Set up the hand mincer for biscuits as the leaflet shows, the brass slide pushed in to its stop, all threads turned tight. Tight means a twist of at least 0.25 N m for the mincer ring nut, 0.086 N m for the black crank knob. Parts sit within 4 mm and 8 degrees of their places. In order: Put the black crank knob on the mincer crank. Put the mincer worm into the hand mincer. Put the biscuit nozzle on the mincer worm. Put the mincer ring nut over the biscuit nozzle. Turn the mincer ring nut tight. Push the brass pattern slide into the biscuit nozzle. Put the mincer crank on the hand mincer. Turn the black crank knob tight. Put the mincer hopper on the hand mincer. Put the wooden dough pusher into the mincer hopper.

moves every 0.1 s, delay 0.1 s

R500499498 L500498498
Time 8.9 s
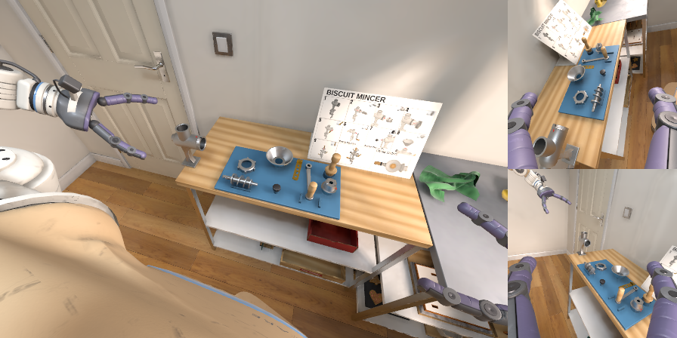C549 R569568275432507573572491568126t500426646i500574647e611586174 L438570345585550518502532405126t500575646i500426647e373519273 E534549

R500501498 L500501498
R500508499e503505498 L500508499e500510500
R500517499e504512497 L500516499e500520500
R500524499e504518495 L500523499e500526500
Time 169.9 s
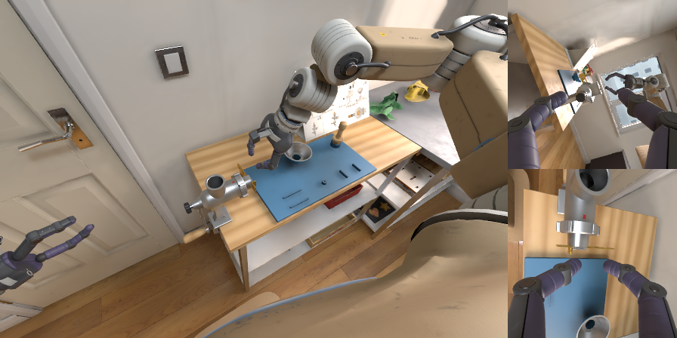C549 R504597346459590517452463579025t500479646i500521647e586529333 L401603298567501574522404482060t500539646i500463646e371563203 E471549

R544524526511507494500 L468471474478490517500e494446453
R542525526510507494500 L472472474480488519500e500454458
R542527526510507493500 L474472475483487521500
R541529525511506492500 L477474477485488522500
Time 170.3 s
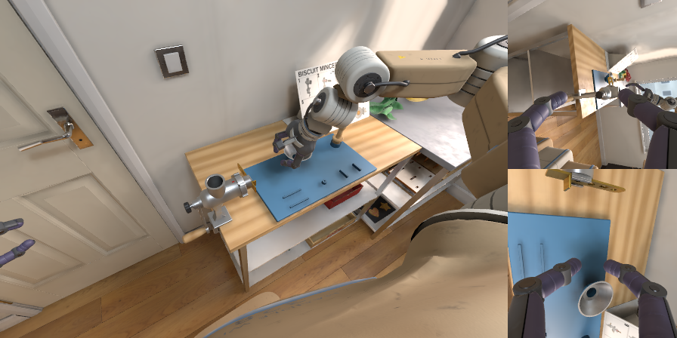C549 R523607358468589534456455577025t500479646i500521647e597534328 L385592288550538577542411517060t500539646i500463646e367539182 E471549

R541530526511507491500 L478474478486487523500
R540531526511507491500 L478475479488486524500
R538530525511506491500 L479476481490486524500
R534528522510505492500 L482479483492487522500
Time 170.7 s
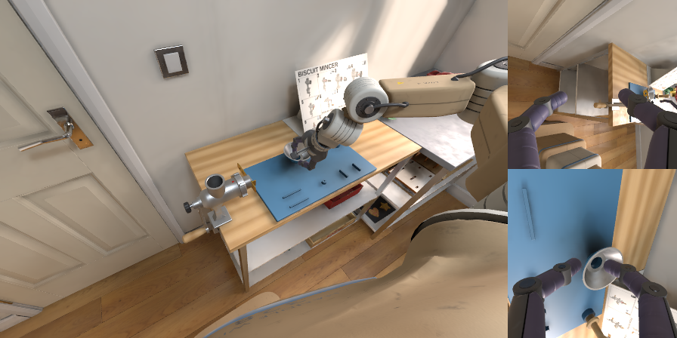C549 R540620369482586549457449574025t500479646i500521647e602540325 L375584278519564574561433542060t500539646i500462646e370535171 E471549

R527521517508504494500 L486483487493490518500
R517513511505503496500e499503501 L491488492495494512500
R507505504 L496493497
hold
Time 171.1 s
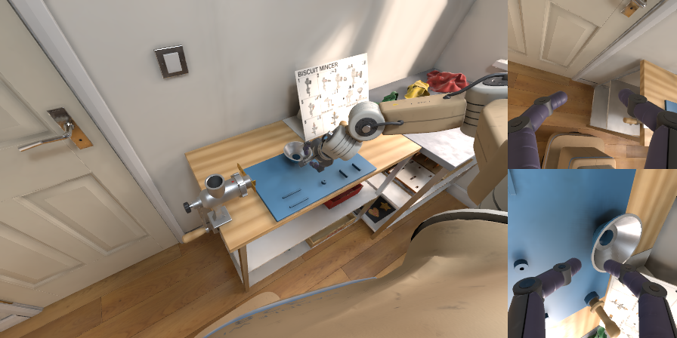C549 R551630377494581558456445571025t500479646i500521647e603544324 L368578272491572569568454557060t500539646i500462646e370532170 E471549

hold
hold
hold
hold
R498499500
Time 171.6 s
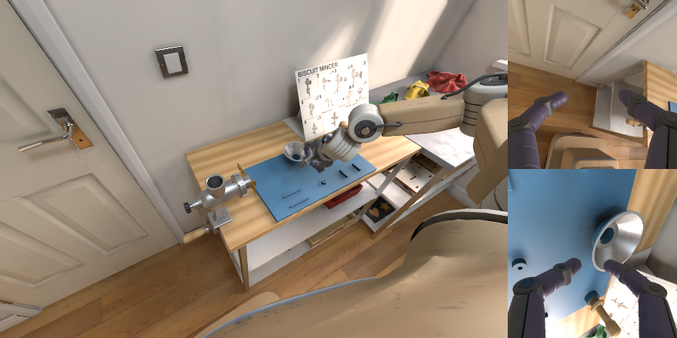C549 R551630377494581559456445571025t500479646i500521647e603544324 L368577272490572568568455557060t500539646i500462646e370532171 E471549

hold
hold
hold
R499505504 L501499499
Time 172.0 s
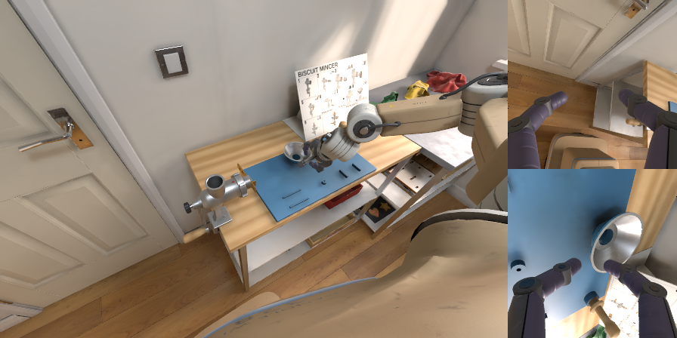C549 R551630378494581559456445571025t500479646i500521647e603544324 L368577273491572568568455557060t500539646i500462646e370532171 E471549

R499512509501500500500
R499516512
R499516512t500505500i500495500
R499515510
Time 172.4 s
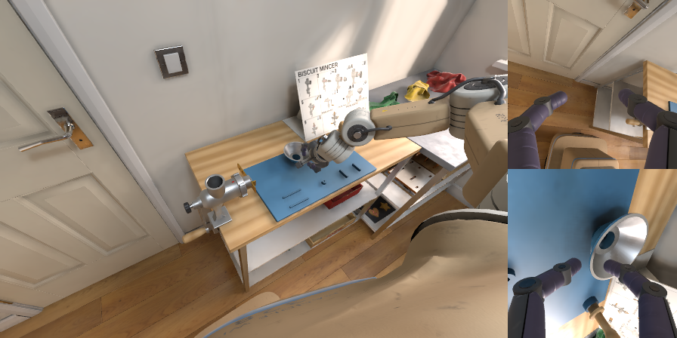C549 R550635382494580559456445571025t500479646i500521647e601546325 L368577273491572568568455557060t500539646i500462646e370532171 E471549

R500512508t500505500i500495500
R500506504t500505500i500495500
Rt500505500i500495500
R500499499t500505500i500495500
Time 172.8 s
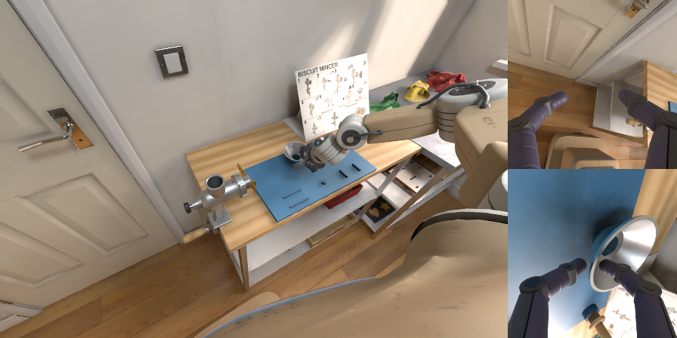C549 R550640385494580559456445571012t500486646i500515647e598549326 L368577272491572568568455557060t500539646i500462646e370532171 E471549

Rt500505500i500495500
Rt500505500i500495500
Rt500505500i500494500
Rt500501500i500494500
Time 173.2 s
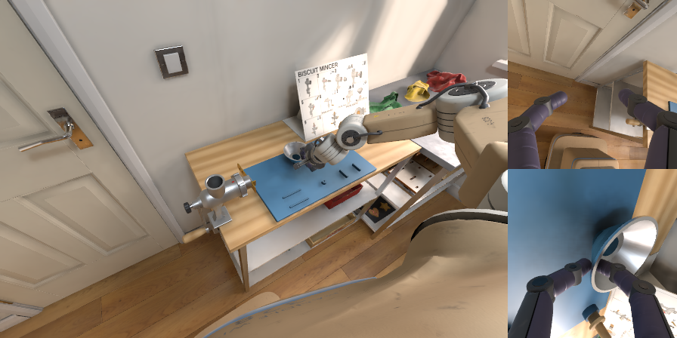C549 R550640385494580559456444571001t500492646i500510647e598549327 L368577273491572568568455557060t500539646i500462646e370532171 E471549

Rt500506497i500492496
Rt500515492i500479488
Rt500524485i500468478
Rt500525485i500466477
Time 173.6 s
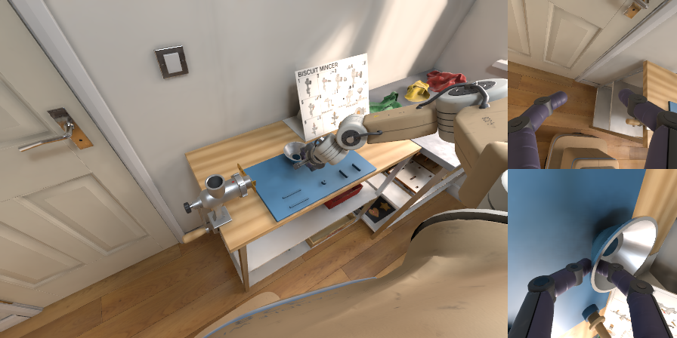C549 R550640385494580559456444571000t500493646i500507646e598549327 L368577273491572568568455557060t500539646i500462646e370532171 E471549

R501496499
R501486499
R501476499i500466477
R501472500
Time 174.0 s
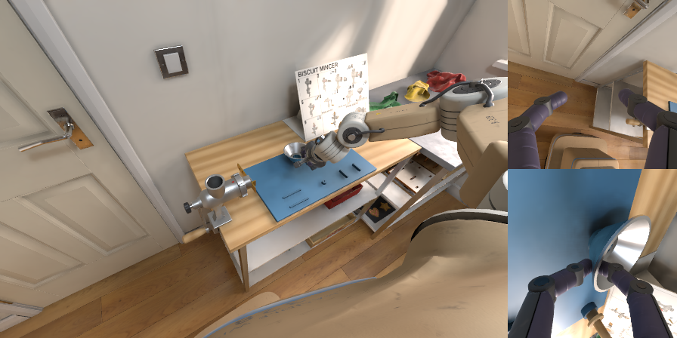C549 R550637384494580559456444571000t500494645i500507646e598548326 L368577272491572568568455557060t500539646i500462646e370532171 E471549

R500474500 L500499499
R500483499
R500492499
hold
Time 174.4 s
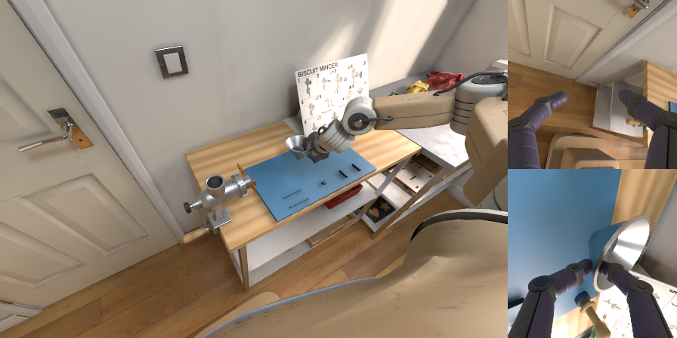C549 R550629384494580559456444571000t500494645i500507646e601544325 L367578273491572568568455557060t500539646i500462646e370532171 E471549

hold
R492491494499499503500
R482483489498498506500
R472474483498496508500
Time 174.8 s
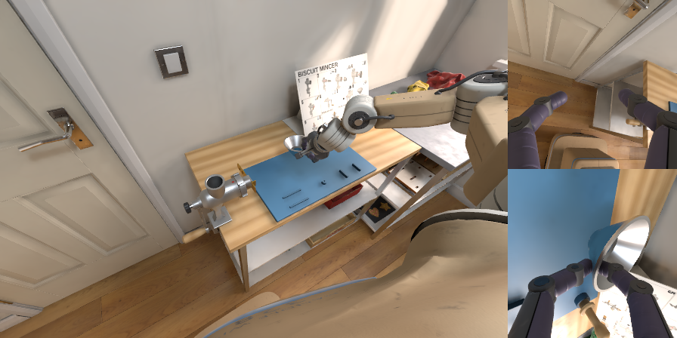C549 R548627383491581558457444571000t500494645i500507646e601544325 L368578273491572568568455557060t500539646i500462646e370532171 E471549

R466470479498493510500e501488500
R464468476498491510500
R463469474499490509500
R462470472501488508500
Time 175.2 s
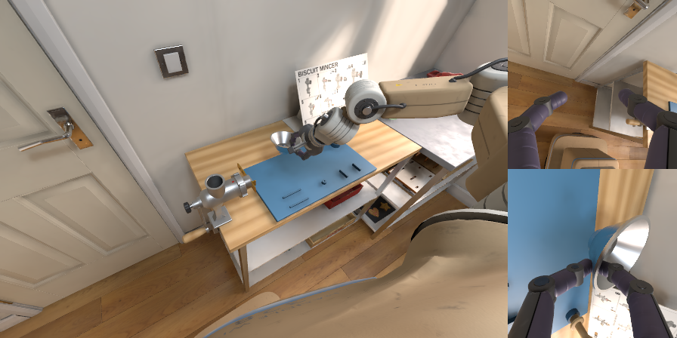C549 R533615375475580554457440568000t500494645i500507646e602539325 L368577273491572568568455557060t500539646i500462646e370532171 E471549

R461472471502486507500
R462473470503484505500
R462475467504482504500
R463477466506480502500
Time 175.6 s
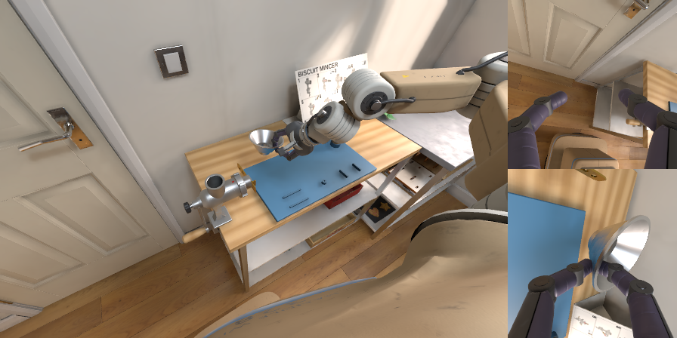C549 R517604362458576550450435556000t500494645i500507646e601537326 L367577273491572568568455557060t500539646i500462646e370532171 E471549

R463479465507478501500e487492509
R463480464507476500500
R464482463507474498500
R465484461508472496500
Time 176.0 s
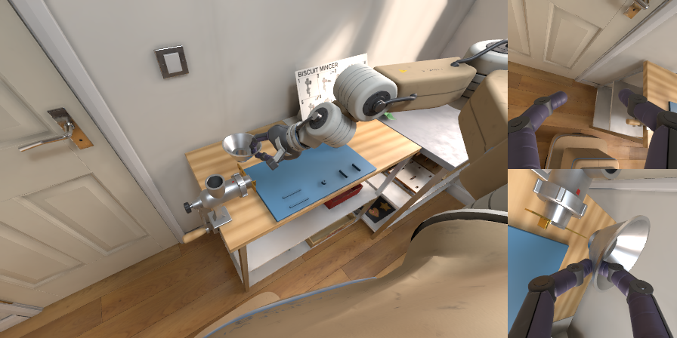C549 R501596348443571541435430531000t500494645i500507646e595535329 L368578273490572568568455557060t500539646i500462646e370532171 E471549

R468487463508472496500
R475490470506477496500
R483492478504483497500
R491495488
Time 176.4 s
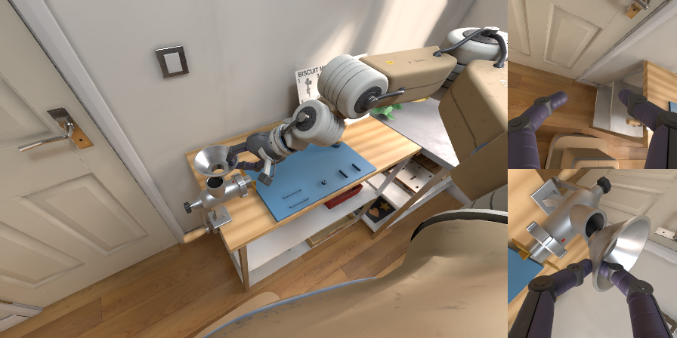C549 R489592335436571528426433502000t500494645i500507646e586532333 L368578273491572568568455557060t500539646i500462646e370532171 E471549

R498498496500497500500
hold
R502499500
hold
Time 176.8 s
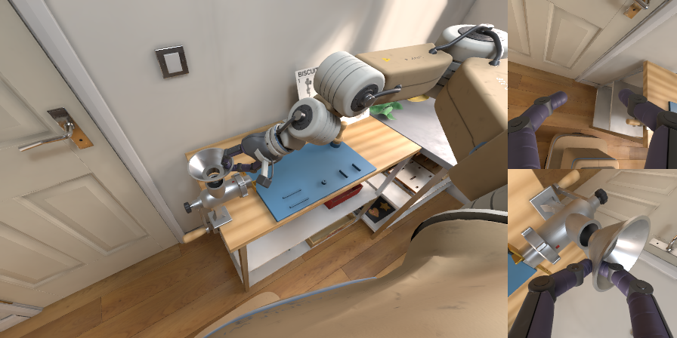C549 R487591332435572523425434495000t500494645i500507646e583531334 L368578273491572568568455557060t500539646i500462646e370532171 E471549

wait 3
R502499500
hold
R502498499
hold
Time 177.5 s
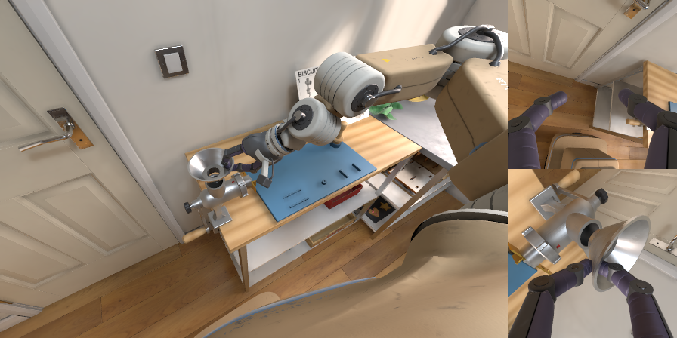C549 R487591332435572523425434495000t500494645i500507646e584532334 L368578273491572568568455557060t500539646i500462646e370532171 E471549

R501500499
R501502499
R501504499
R501505499501500501500
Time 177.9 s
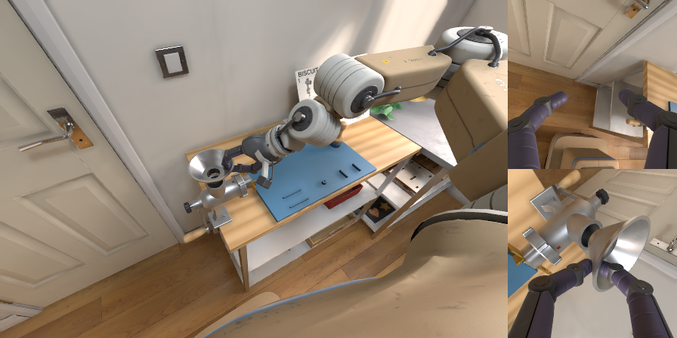C549 R487592332435572523425434495000t500494645i500507646e584532334 L368578273491572568568455557060t500539646i500462646e370532171 E471549

R501505498
R502505498
R501504499
R501504499
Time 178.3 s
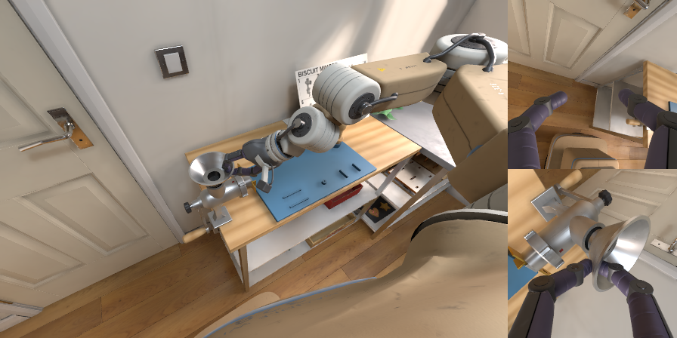C549 R487594332434571524426433494000t500494645i500507646e584534334 L368578273491572568568455557060t500539646i500462646e370532171 E471549

R501504499
R502504499
R502504500
R501504499
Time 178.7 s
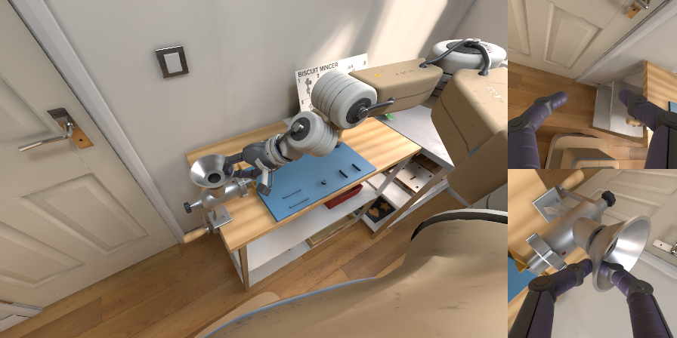C549 R487597332434571524426433494000t500494645i500507646e584536334 L368578273491572568568455557060t500539646i500462646e370532171 E471549

R501504499
R501504499
R502503500
R502501499
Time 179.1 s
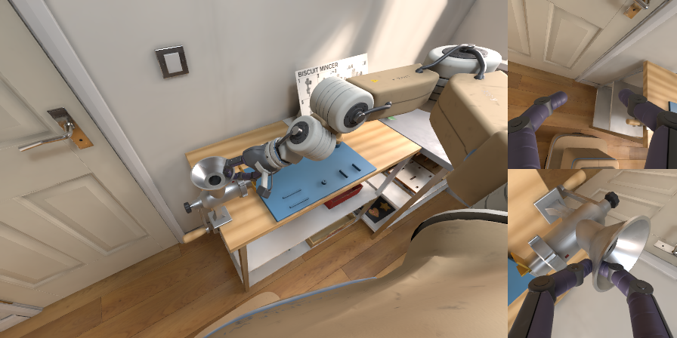C549 R487599332434571524426433494000t500494645i500507646e584538334 L368578273491572568568455557060t500539646i500462646e370532171 E471549

hold
hold
R501499499t500520488i500470481
Rt500509496i500486494
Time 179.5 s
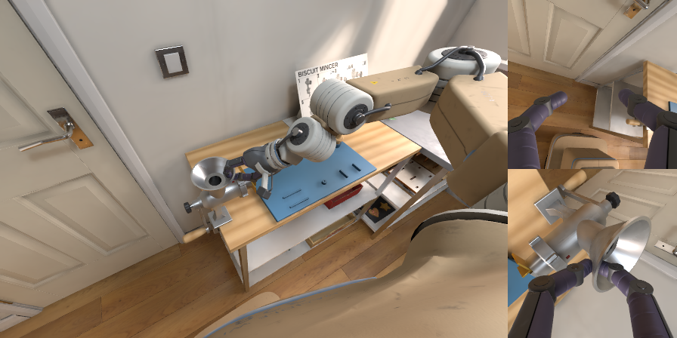C549 R487599332434571524426433495000t500494645i500507646e585538334 L368578273491572568568455557060t500539646i500462646e370532171 E471549

Rt500499500i500501500
Rt500497500i500502500
Rt500495500i500504500
Rt500488500i500510499
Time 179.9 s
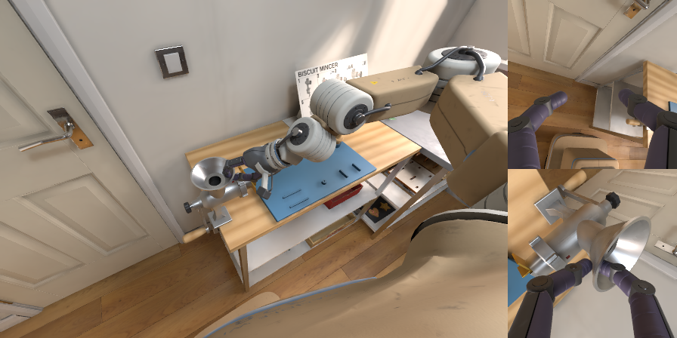C549 R487599332434571524426433494001t500492645i500510647e584538334 L368577273491572568568455557060t500539646i500462646e370532171 E471549

Ri500511499
Ri500507500
hold
hold
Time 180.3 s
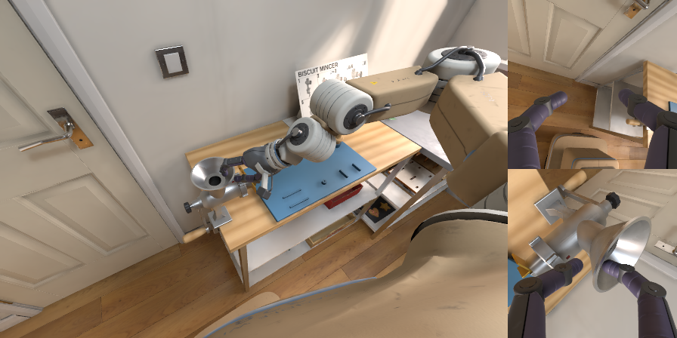C549 R487599332434571524426433495023t500480645i500520647e584539334 L368578273491572568568455557060t500539646i500462646e370532171 E471549

R502498500i500499500
R508491497t500500501
R516483495t500495501i500504500
R527484501501499500500t500488500i500512500
R537490512503498499500t500489500
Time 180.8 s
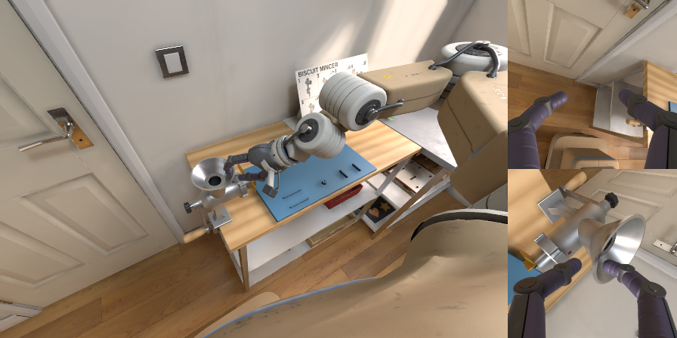C549 R491595331434571524426433494026t500478646i500521647e587536333 L368578273491572568568455557060t500539646i500462646e371532171 E471549

R541502524505497497500i500508500
R540511532506496497500
R540516536506497496500 L501499500500499500500
R541517537507497496500
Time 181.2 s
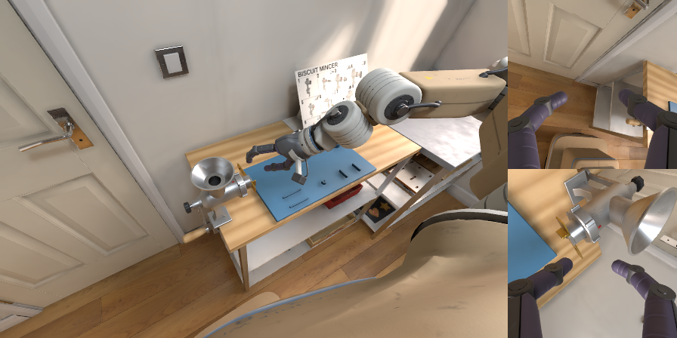C549 R507597341435572526424436486045t500469646i500531647e605538323 L367577273491572568568455557060t500539646i500462646e370532171 E471549

R540516536508498496500 L501498499
R541515536508499495500
R542514536507500494500
R542513536507500494500
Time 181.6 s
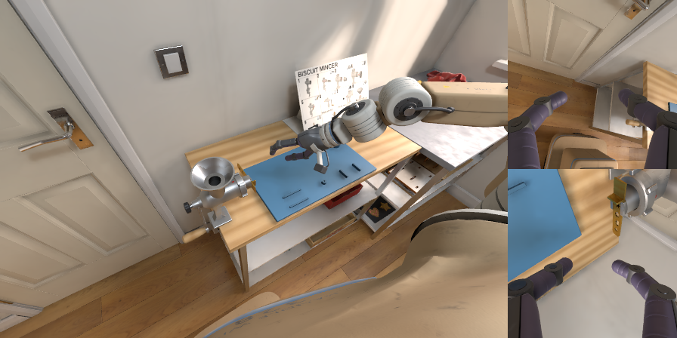C549 R523604357439573532421443478045t500469646i500531647e615539314 L368577273490572568568455558060t500539646i500462646e370532171 E471549

R541511535508501494500
R542511535508503493500
R542509533508504493500
R543509533508504492500
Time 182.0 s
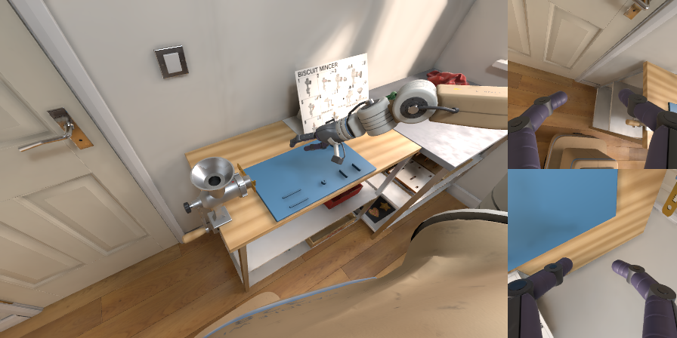C549 R540609372446574540416453475045t500469646i500531647e618539310 L367577273490572568568455558060t500539646i500462646e370532171 E471549

R543507534508505491500
R543506533507506491500
R543505532508507490500
R544504532508508489500
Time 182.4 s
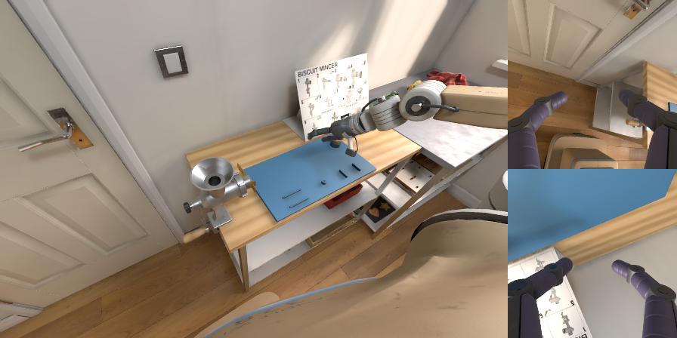C549 R559613387459575551409466476045t500469646i500531647e619540309 L367577273490572568568455558060t500539646i500462646e370532171 E471549

R544503531507510488500
R544502531507511487500
R543500529507511487500
R542499527507511487500e491500511 Le500500501
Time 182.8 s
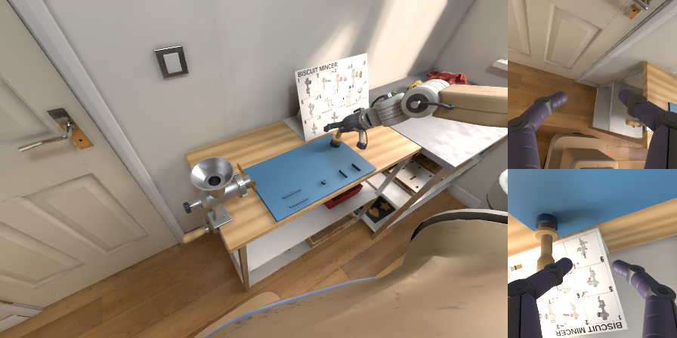C549 R577615400479575563402484486045t500469646i500531647e618540310 L367577273490572568568455558060t500539646i500462646e370532171 E471549

R535498523505510488500
R524496517504508491500
R513498508502505495500
hold
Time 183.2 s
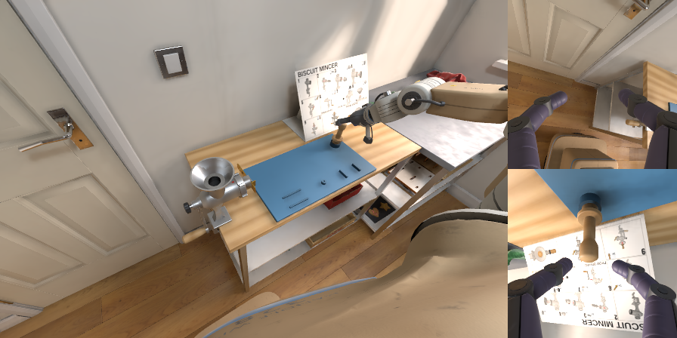C549 R591615409498572569400499498046t500469646i500531647e615541314 L367578273490572568568455558060t500539646i500462646e370532171 E471549

R500498499
hold
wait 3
R499498498
hold
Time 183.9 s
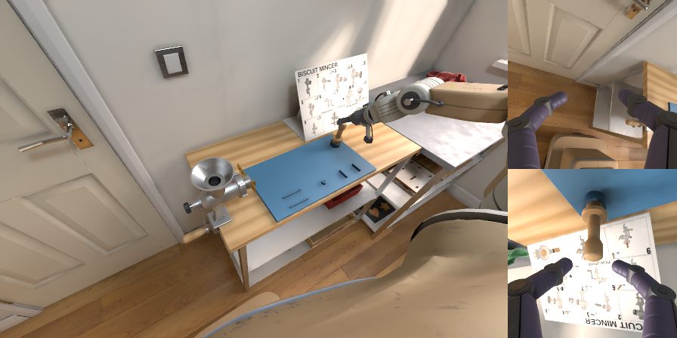C549 R591615409499572569400500499046t500469646i500531647e614541314 L367577273490572568568455558060t500539646i500462646e370532171 E471549

R499498499
hold
hold
R500504504501500500500
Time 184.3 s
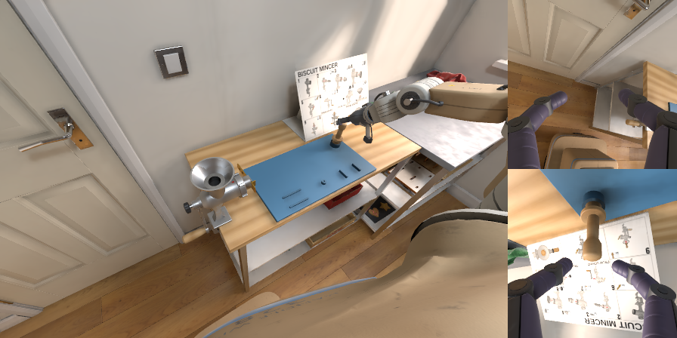C549 R591615409499572569400500499046t500469646i500531647e614541314 L367577273490572568568455558060t500539646i500462646e370532171 E471549

R499511510
R499515515
R499515515t500505500i500495500
R499512513
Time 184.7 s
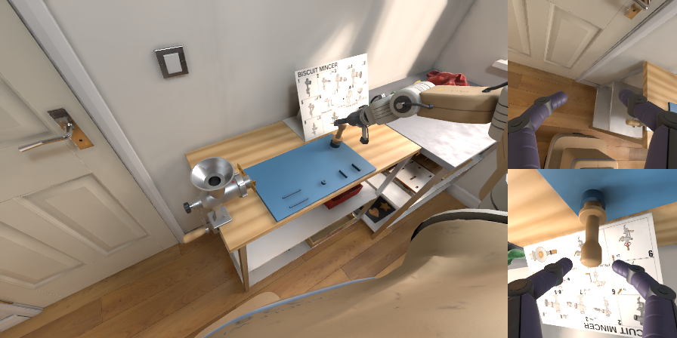C549 R591619413499572570400500499046t500469646i500531647e611543318 L367577273490572568568455558060t500539646i500462646e370532171 E471549

R500510510t500505500i500495500
R500505505t500505500i500495500
Rt500505500i500495500
Rt500505500i500495500
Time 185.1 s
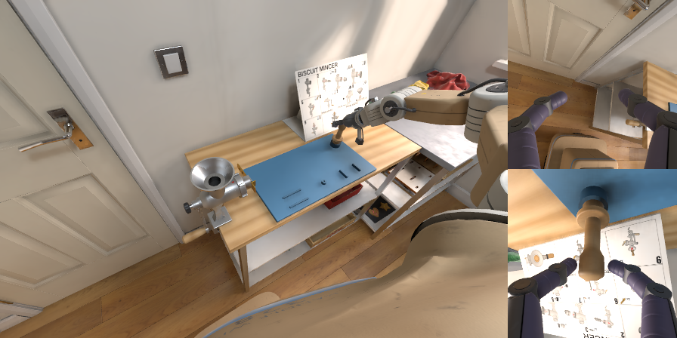C549 R591624418499572570400500498034t500475646i500525647e606546321 L368577273490572568568455558060t500539646i500462646e370532171 E471549

Rt500505500i500495500
Rt500505500i500495500
Rt500509497i500487496
Rt500518492i500473488
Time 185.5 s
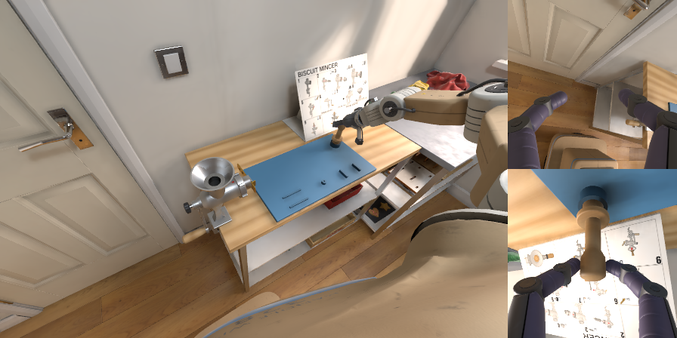C549 R591624418499571570400500499026t500479647i500522647e606546321 L368577273490572568568455558060t500539646i500462646e370532171 E471549

Rt500525487i500463479
Rt500524488i500463480
R500496499t500525488i500463480
R500490499
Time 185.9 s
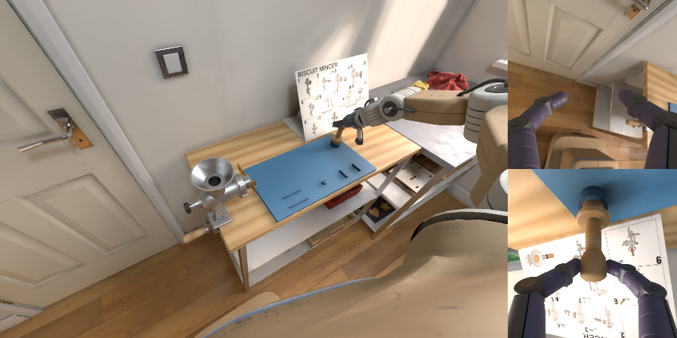C549 R591624418499571570400500499022t500481645i500520646e606546321 L368577273490572568568455558060t500539646i500462646e370532171 E471549

R500483499
R500476498
R500473498
R501476499
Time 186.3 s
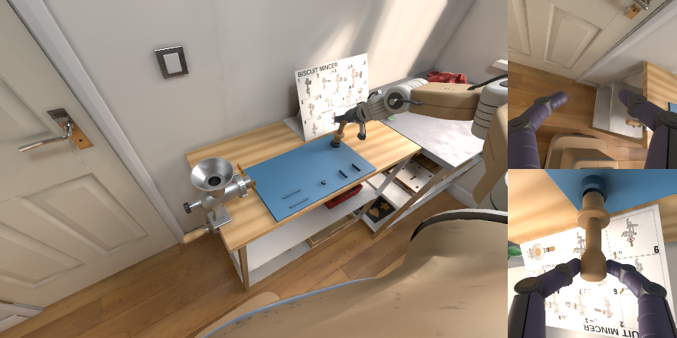C549 R591617418499571570400500499022t500481645i500520646e607544320 L368577273490572568568455558060t500539646i500462646e370532171 E471549

R500482499
R500490499
hold
hold
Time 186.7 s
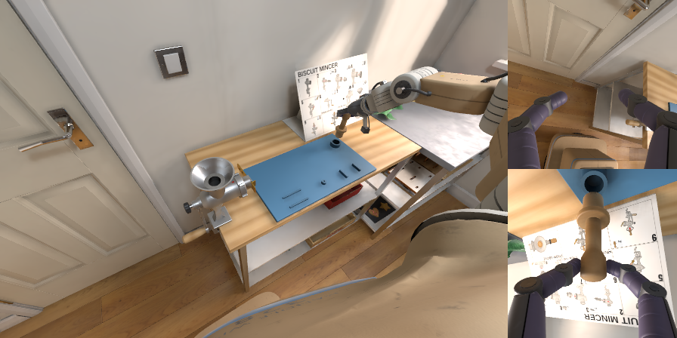C549 R591611418499571570400500499022t500481645i500520646e609541319 L367577273490572568568455558060t500539646i500462646e370532171 E471549

hold
R491491493500498500500
R481483486500494501500
R471474478501490503500
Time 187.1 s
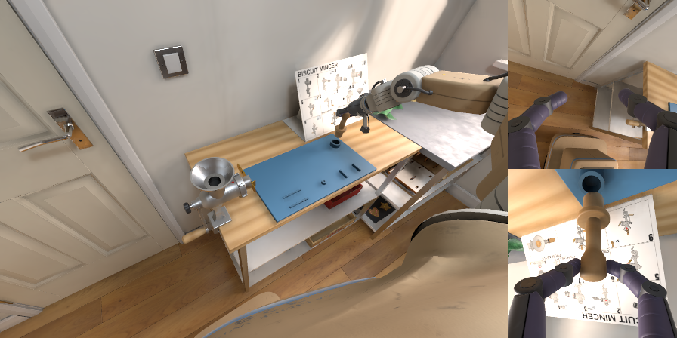C549 R588609416497571570400499496022t500481645i500520646e609541319 L368577273490572568568455558060t500539646i500462646e370532171 E471549

R466470474501488504500
R462468472500487504500
R459468470500486503500
R459470470501485503500
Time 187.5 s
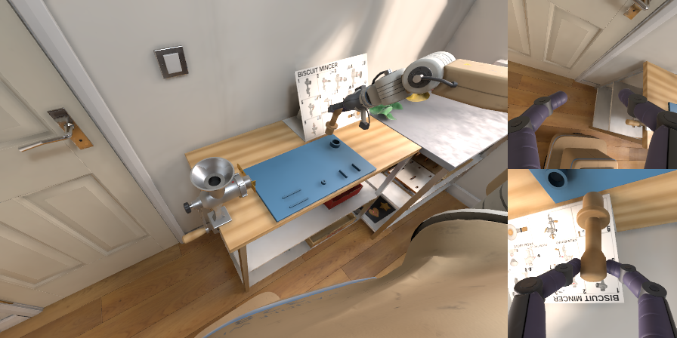C549 R576599408484570569402495482022t500481645i500520646e616538313 L367577273490572568568455558060t500539646i500462646e370532171 E471549

R459471470501485503500
R459472469501485502500
R458473468501485501500
R457475468501485501500
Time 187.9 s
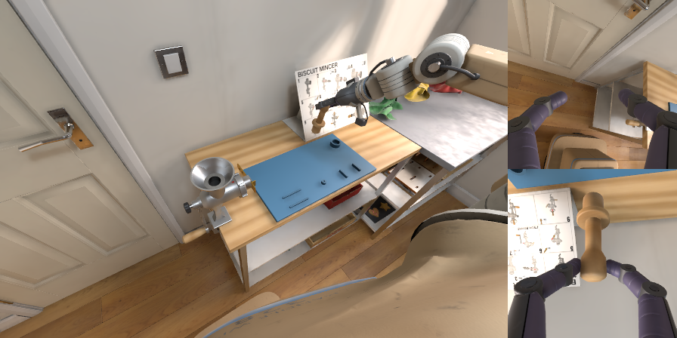C549 R557587394467568565408493461022t500481645i500520646e619536310 L367577273490572568568455558060t500539646i500462646e370532171 E471549

R456475468501485501500
R456477467501485501500
R456478467501485500500e491492511 Le500501501
R457480467501486500500e488490512
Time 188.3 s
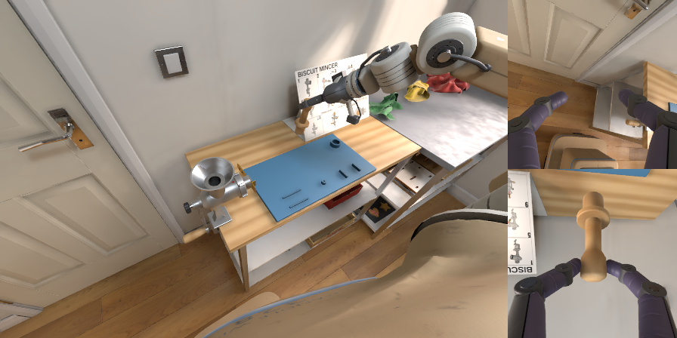C549 R538577381453567558419493442022t500481645i500520646e617535311 L367577273490572568568455558060t500539646i500462646e370532171 E471549

R457481467501486500500
R457483466500486499500
R456483466501485499500
R457485466501486499500
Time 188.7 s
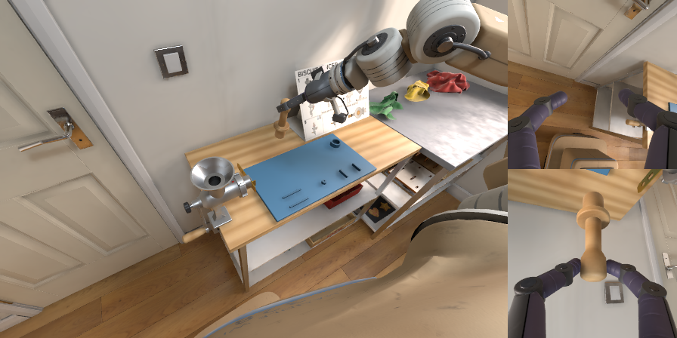C549 R520570367444567549431495427022t500481645i500520646e612530317 L367577273490572568568455558060t500539646i500462646e370532171 E471549

R456487465500486499500
R455488465500486498500
R456489465500486498500e466484519
R457490465500486498500e464482516
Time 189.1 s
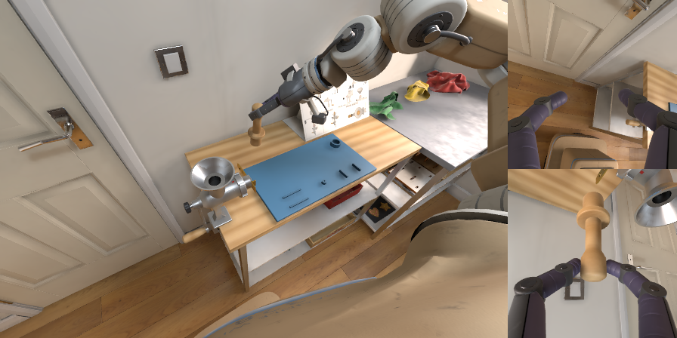C549 R501565353437568538447498415022t500481645i500520646e600525325 L368577273490572568568455558060t500539646i500462646e370532171 E471549

R456491464499486498500
R456493464499486498500
R458496466499487499500
R468508474499490499500
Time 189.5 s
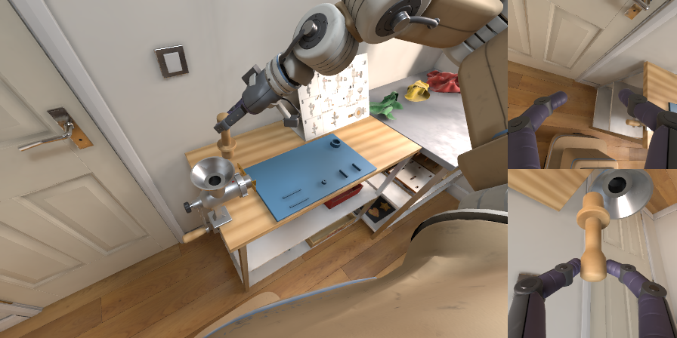C549 R483563338433570524465498406022t500481645i500520646e584518331 L368577273490572568568455558060t500539646i500462646e370532171 E471549

R480521483499494499500
R493527492500497500500
R500523497
R503514499
